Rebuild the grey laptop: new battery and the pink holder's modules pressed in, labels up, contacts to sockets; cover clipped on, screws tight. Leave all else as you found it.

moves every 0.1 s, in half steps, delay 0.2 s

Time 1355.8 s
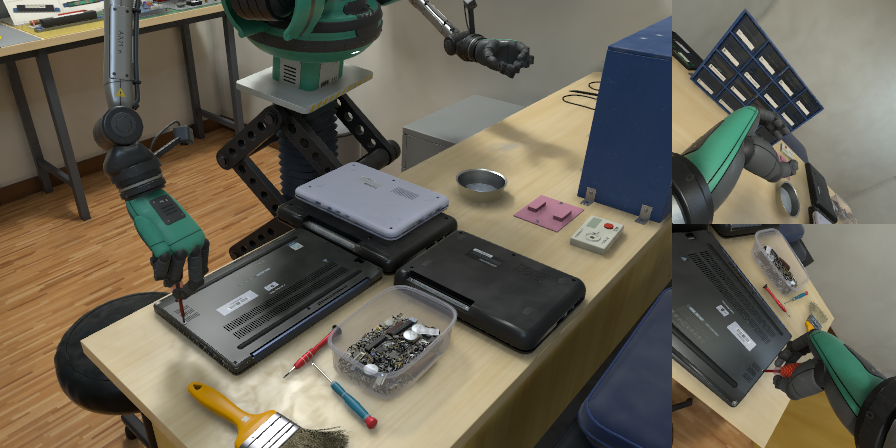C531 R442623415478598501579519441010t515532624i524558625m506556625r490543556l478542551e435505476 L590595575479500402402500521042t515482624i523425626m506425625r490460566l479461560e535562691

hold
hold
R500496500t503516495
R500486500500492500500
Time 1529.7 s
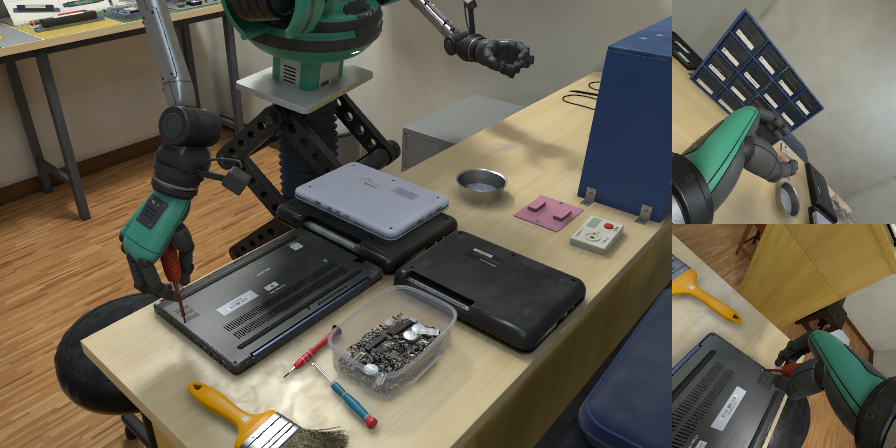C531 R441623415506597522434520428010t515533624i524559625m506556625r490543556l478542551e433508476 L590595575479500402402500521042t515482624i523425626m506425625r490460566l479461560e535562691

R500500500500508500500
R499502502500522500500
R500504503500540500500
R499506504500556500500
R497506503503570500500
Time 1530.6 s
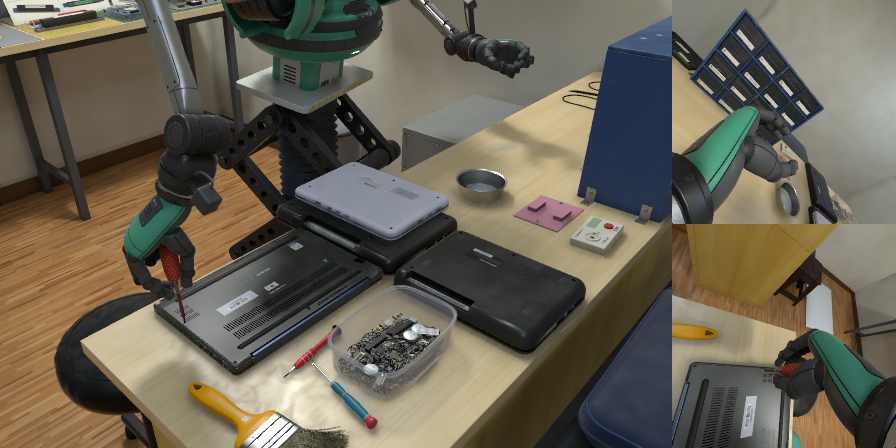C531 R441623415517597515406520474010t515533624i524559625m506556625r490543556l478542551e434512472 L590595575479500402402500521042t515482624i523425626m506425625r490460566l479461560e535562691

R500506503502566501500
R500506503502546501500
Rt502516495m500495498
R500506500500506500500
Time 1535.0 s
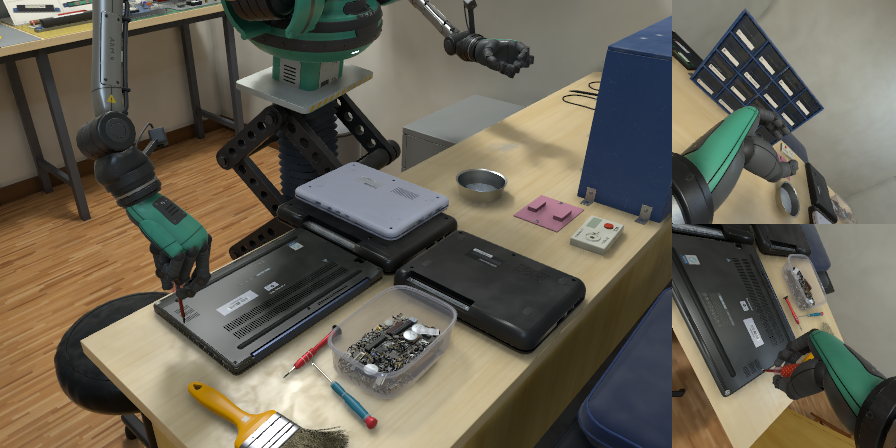C531 R442623415478597494595520476010t516532624i524558626m506556625r490543556l478542551e431508476 L590594575479500402402500521042t515482624i523425626m506425625r490460566l479461560e535562691

R500504500502558501500
R500504500500534500500
R500506500500514500500
hold
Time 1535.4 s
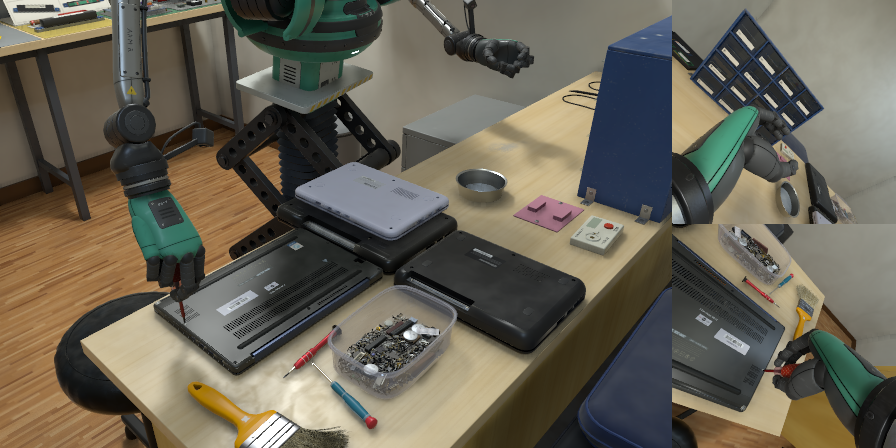C531 R442623415478597508564520426010t516532624i524558626m506556625r490543556l478542551e436504476 L590594575479500402402500521042t515482624i523425626m506425625r490460566l479461560e535562691

hold
R500494500
R502484501500492500500
R502484501498454499500
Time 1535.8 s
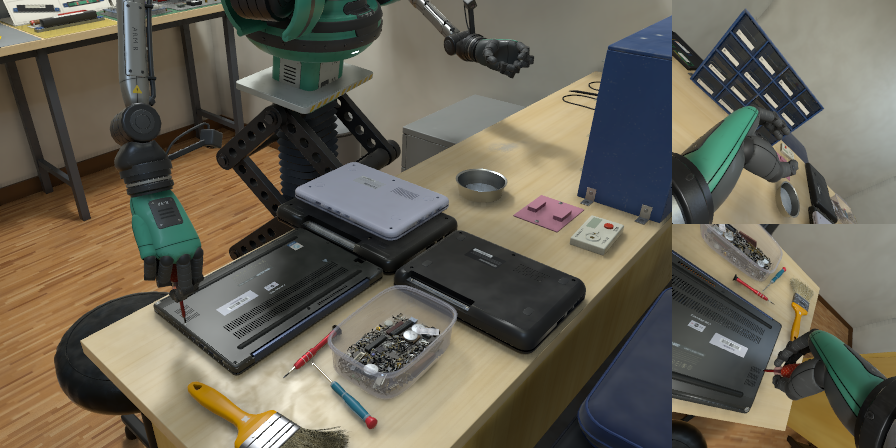C531 R442623415479597509559520422010t516532624i524558626m506556625r490543556l478542551e437503476 L590594575479500402402500521042t515482624i523425626m506425625r490460566l479461560e535562691

R502492504498414499500
R501498506498392499500
R499500504500388500500
R499500504500388500500
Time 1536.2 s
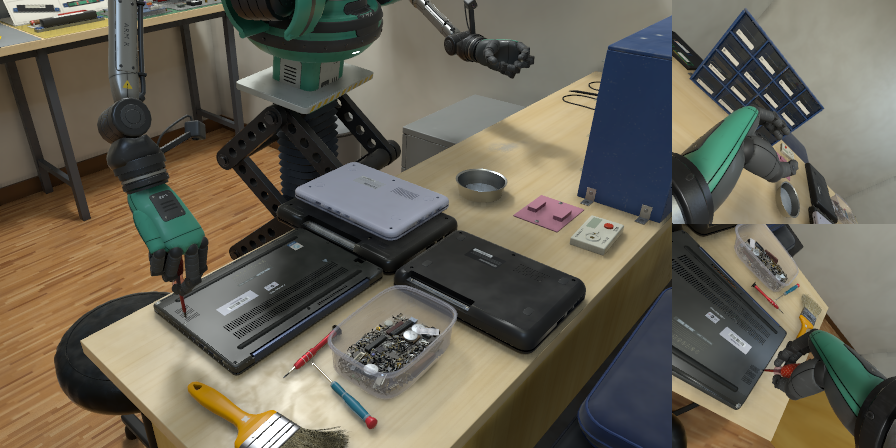C531 R443621415477597501581520444010t516532624i524558626m507556625r490543556l478542551e434504478 L590595575478500402402500522042t515482624i523425626m506425625r490460566l479461560e535562691

R499500504498388499500
R496498505498388499500
R495500503500390500500
R493500502500390500500
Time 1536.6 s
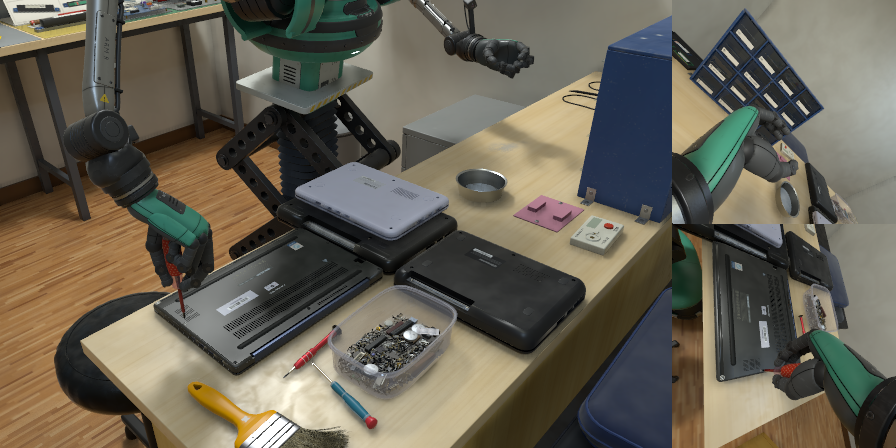C531 R443621415484597484596519521010t516532624i524558626m507556625r490543556l478542551e430512474 L590595575478500402402500522042t515482624i523425626m506425625r490460566l479461560e535562691

R494500501500388500500
R494500501498388499500
R496500499497388500500
R494500498499390502500
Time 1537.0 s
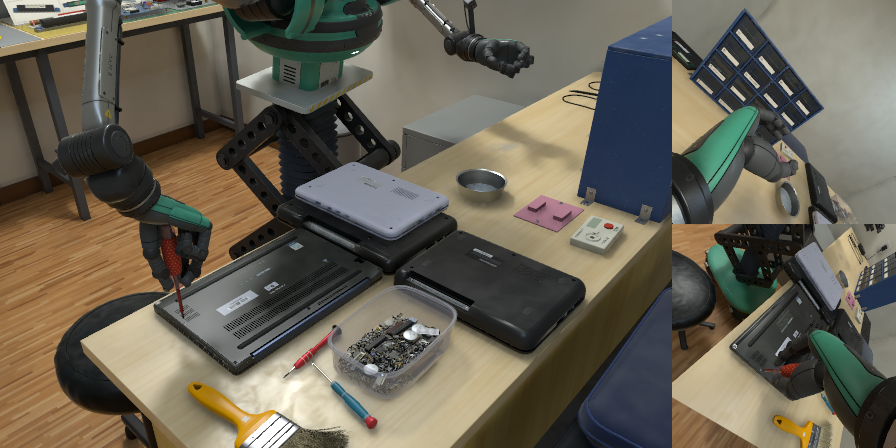C531 R442621416501597477551519584010t516532624i524558626m507556625r490543556l478542551e430519470 L590594575478500402402500522042t515482624i523425626m506425625r490460566l479461560e535562691

R494500498499390502500
R495500496500388500500
R497498495500388500500
R498498496497390500500
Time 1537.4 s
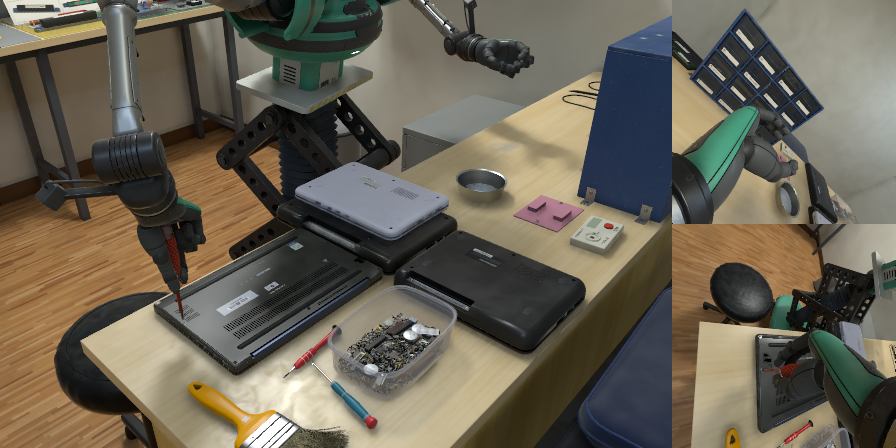C531 R442621416518597485474520595010t516532624i524558626m507556625r490543556l478542551e432522467 L590594575479500402402500521042t515482624i523425626m506425625r490460566l479461560e535562691

R499500494497390500500
R499500494497388500500
R501500496500388500500
R503498497500390500500
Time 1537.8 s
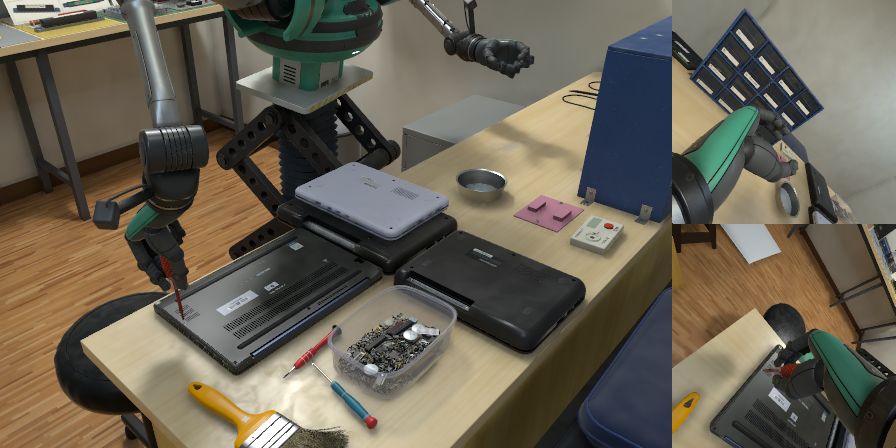C531 R441621415524597502413520546010t516532624i524558626m507556625r490543556l478542551e434518468 L590594575479500402402500521042t515482624i523425626m506425625r490460566l479461560e535562691

R504500495497390500500
R504500495497390500500
R506500499498396499500
R504500501498434499500
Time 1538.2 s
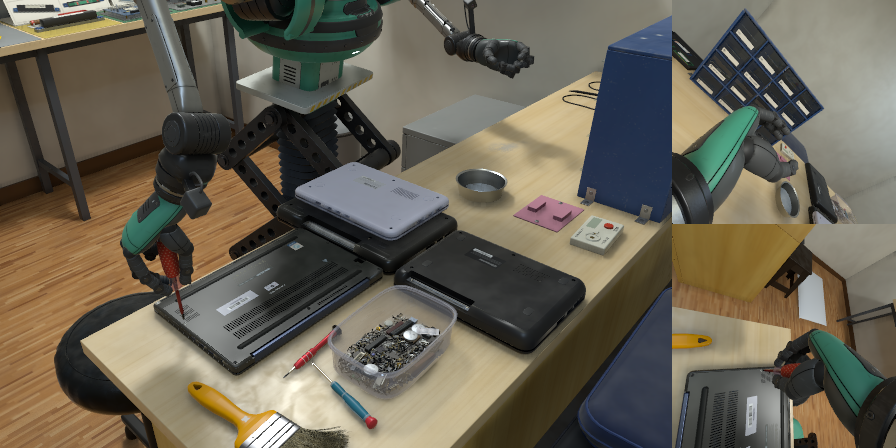C531 R441621415514597519407520468010t516532624i524558626m507556625r490543556l478542551e434511472 L590594575479500402402500521042t515482624i523425626m506425625r490460566l479461560e535562691

R502500501498476499500
hold
hold
R499504502
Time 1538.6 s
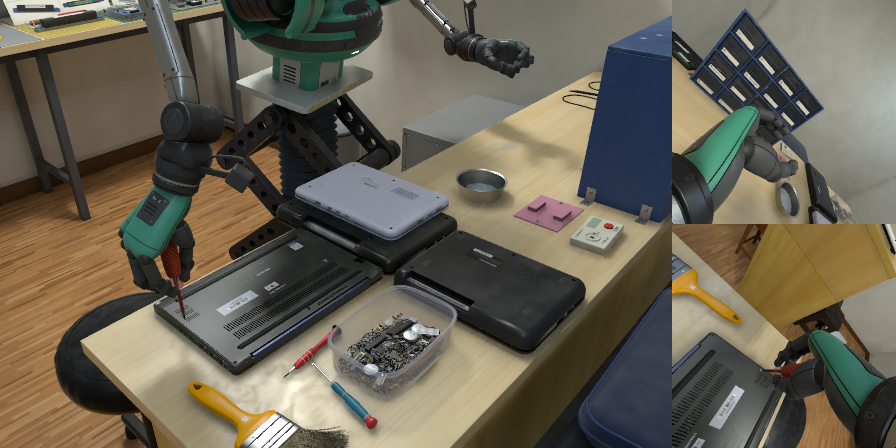C531 R441621415503597524434520427010t516532624i524558626m507556625r490543556l478542551e433507476 L590594575479500402402500521042t515482624i523425626m506425625r490460566l479461560e535562691

R499508502
R499510502
R498508499
hold
